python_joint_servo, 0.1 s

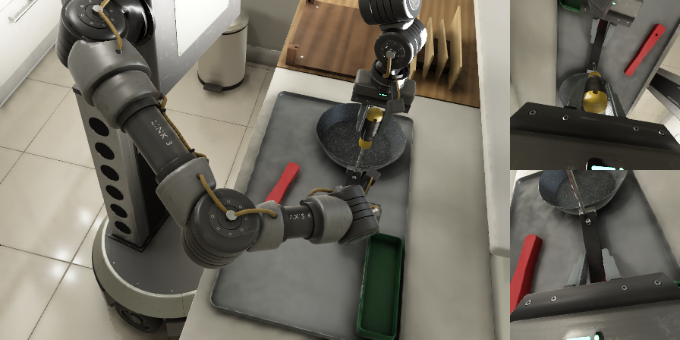R joints 67 29 -86 79 -51 20 -143, 534 -68 39, -14 72 -68, 98 20 0, 27. L joints 120 -6 -128 90 -48 31 -71, 519 3 211, -2 -1 -100, -98 -20 2, 33. Torso joints 744. Base. Camera 588 -800 941, -24 61 -76, 90 43 6
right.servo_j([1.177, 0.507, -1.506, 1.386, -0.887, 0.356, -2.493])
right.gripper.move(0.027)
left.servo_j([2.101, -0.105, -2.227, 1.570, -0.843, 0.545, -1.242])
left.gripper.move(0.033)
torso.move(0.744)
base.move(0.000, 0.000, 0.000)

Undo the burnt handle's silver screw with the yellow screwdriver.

right.servo_j([1.177, 0.507, -1.507, 1.386, -0.888, 0.354, -2.493])
right.gripper.move(0.000)
left.servo_j([2.109, -0.120, -2.246, 1.567, -0.828, 0.555, -1.797])
left.gripper.move(0.023)
torso.move(0.745)
